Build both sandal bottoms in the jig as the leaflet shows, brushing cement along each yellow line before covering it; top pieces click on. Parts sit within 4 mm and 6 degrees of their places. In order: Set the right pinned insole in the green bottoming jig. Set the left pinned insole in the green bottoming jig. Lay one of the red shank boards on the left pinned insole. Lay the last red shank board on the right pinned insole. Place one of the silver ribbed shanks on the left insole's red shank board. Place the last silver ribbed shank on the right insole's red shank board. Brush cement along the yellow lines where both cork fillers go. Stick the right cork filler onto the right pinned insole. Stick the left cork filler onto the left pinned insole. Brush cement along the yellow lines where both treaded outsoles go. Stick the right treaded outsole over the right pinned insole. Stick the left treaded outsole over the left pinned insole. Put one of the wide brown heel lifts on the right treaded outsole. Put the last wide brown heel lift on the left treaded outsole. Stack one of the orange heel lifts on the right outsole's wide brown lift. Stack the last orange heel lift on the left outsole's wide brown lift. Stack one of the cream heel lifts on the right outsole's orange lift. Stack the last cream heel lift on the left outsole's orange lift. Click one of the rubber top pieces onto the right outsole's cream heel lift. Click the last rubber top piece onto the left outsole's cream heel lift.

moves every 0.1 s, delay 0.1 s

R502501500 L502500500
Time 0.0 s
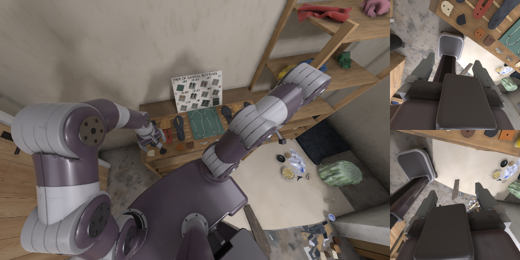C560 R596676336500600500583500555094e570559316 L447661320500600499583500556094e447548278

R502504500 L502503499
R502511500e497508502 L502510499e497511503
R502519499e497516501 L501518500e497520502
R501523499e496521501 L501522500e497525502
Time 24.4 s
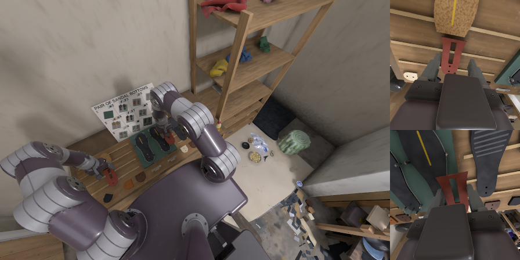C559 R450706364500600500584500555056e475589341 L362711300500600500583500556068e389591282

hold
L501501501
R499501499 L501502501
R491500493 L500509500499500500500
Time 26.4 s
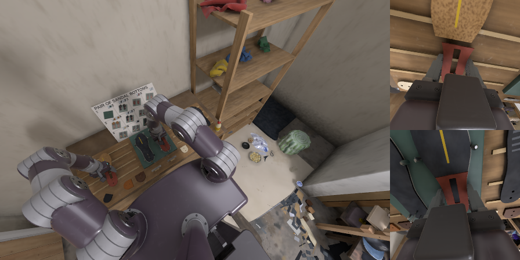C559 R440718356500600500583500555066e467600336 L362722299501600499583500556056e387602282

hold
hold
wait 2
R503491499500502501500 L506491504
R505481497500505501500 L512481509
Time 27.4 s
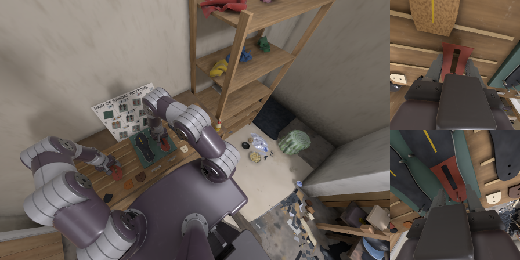C559 R446708350499600500596500527035e469590334 L373715308500600499583501556056e394594288

R527494475499542500500 L547489536
R527498475499542500500 L547490535
R527503475499541500500 L544490534
R528507475499541499500 L541491531
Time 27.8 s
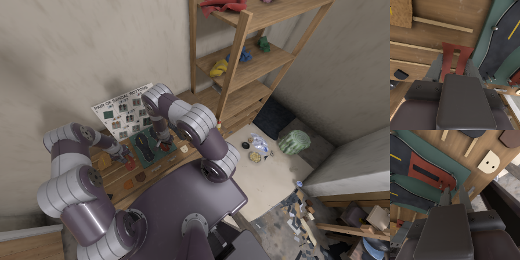C559 R457706338500600500591501460022e472582330 L394709324500600498583501556056e411589299

R526509476500538499500 L532493525
R522508480500534500500 L523496518
R517507486500526500500 L512499510
R512506490499519501500
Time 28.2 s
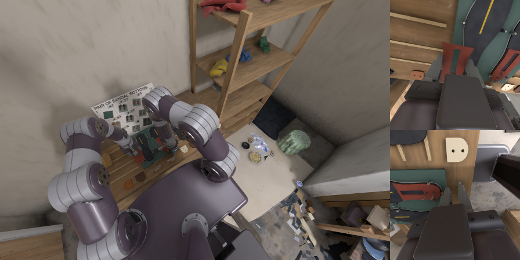C559 R465709331501600501565500424022e473583327 L404707331500600498583501556056e417588302

R507504494499510501500
hold
R503502499499500500500
hold
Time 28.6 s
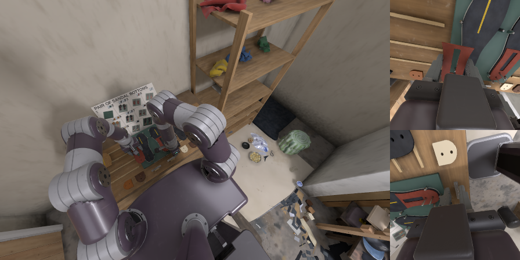C559 R466709329500600500555500417022e476584324 L404707331500600499583500556056e418588303

hold
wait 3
R502502499
hold
hold
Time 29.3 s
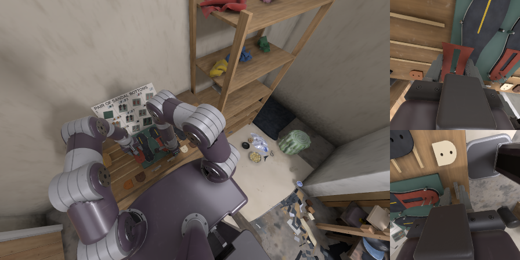C559 R467709329501600500555500417022e476584324 L404707331500600499583500556056e418588303

hold
R503512499 L511501508
R503521499 L520501514
R504526499 L524501517
R502526499 L522501516500500501500
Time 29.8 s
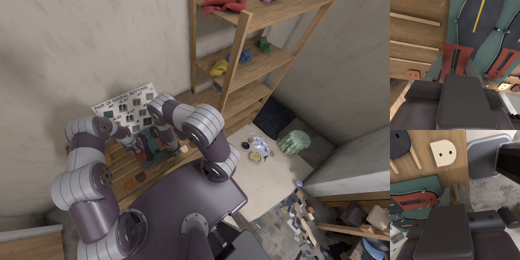C559 R467714329501600500555500417022e476590324 L409707334500600498583501556056e423589305

R502522499 L514504510
R502516499 L506507505
L502508502
R502504499500500502478 L501509501
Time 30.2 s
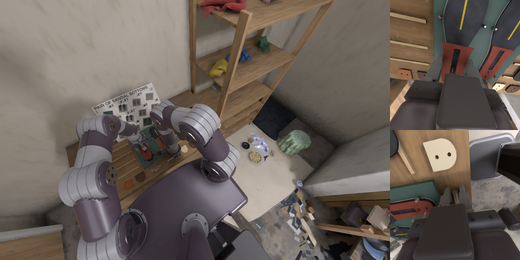C559 R467722329501600500555500417022e476597324 L414708337499600498583502556056e425591306

L501512501
R502502500499500501500 L501515501
R502502500 L501516500
L500515500
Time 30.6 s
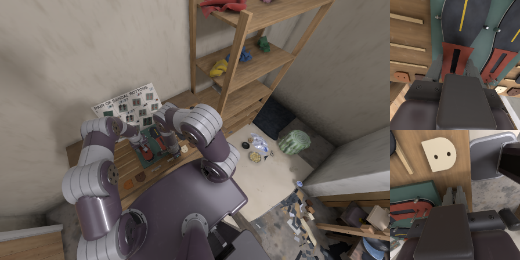C559 R467722329500600500555500417011e478597322 L414713338499600498583502556056e425596307

L500514501
L501513501
L501509501
L501504501500500500510
